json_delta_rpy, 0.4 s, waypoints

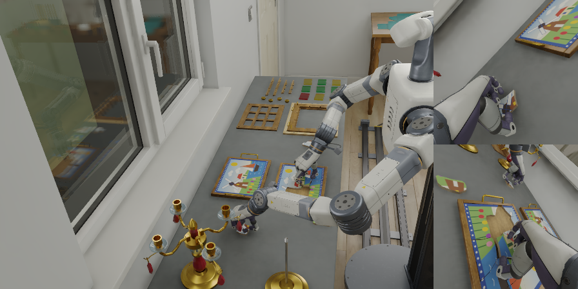R 409 -71 24, 0 0 -100, 82 57 0, 27, tips 15 19 107, 16 78 108, 7 45 62, -11 43 56, -22 42 51. L 649 208 12, 0 0 -100, -94 35 0, 28, tips 16 -17 107, 16 -77 108, 6 -43 74, -10 -40 66, -22 -39 60. Base. Camera 473 1370 1126, 17 -83 -53, -98 -15 -9

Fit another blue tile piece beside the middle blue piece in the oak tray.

{"right": {"position": {"x": -0.8, "y": 0.4, "z": -1.5}, "rotation": {"roll": 0.2, "pitch": 0.4, "yaw": -2.6}, "grip": 0.13, "thumb": {"thumb_x": -0.8, "thumb_y": 10.5, "thumb_z": -3.8}, "index": {"index_x": 2.0, "index_y": -12.9, "index_z": -4.1}, "middle": {"middle_x": 0.0, "middle_y": 0.0, "middle_z": -0.1}, "ring": {"ring_x": -0.2, "ring_y": 0.3, "ring_z": -0.1}, "little": {"little_x": 0.5, "little_y": -0.4, "little_z": -0.1}}, "left": {"position": {"x": 0.0, "y": 0.0, "z": -6.8}, "thumb": {"thumb_x": 0.0, "thumb_y": 0.6, "thumb_z": 0.6}, "index": {"index_x": 0.0, "index_y": -0.1, "index_z": 0.0}, "middle": {"middle_x": 0.2, "middle_y": -0.1, "middle_z": -0.7}, "ring": {"ring_x": 0.0, "ring_y": 0.0, "ring_z": 0.1}, "little": {"little_x": 0.2, "little_y": 0.0, "little_z": 0.1}}, "base": {"forward": 0.0, "left": -0.1, "turn_left": 0.0}}
